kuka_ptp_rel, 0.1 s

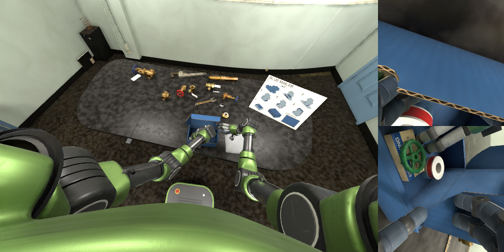R joints 11 12 75 20 -85 -88, 577 -158 867, 24 83 -50, 10 49 87, 28, tips 0 -24 145, 12 23 147, -12 19 146. L joints -36 21 55 -33 -96 -33, 520 -3 771, 26 -1 -96, -21 98 -7, 32, tips 0 25 144, 12 -25 146, -12 -23 146. Torso joints 706. Base. Camera 96 7 1696, 50 6 -86, 13 -99 0

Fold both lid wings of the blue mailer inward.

R: PTP_REL {A1 1.78, A2 0.79, A3 -1.14, A4 0.10, A5 -0.31, A6 -1.79}
R: GRIP(30.9)
R: SET_index({index_x 0.0, index_y -1.3, index_z -1.4})
R: SET_middle({middle_x 0.0, middle_y 1.7, middle_z -0.2})
L: PTP_REL {A1 0.01, A2 0.06, A3 -0.11, A4 0.00, A5 0.03, A6 0.01}
L: GRIP(29.9)
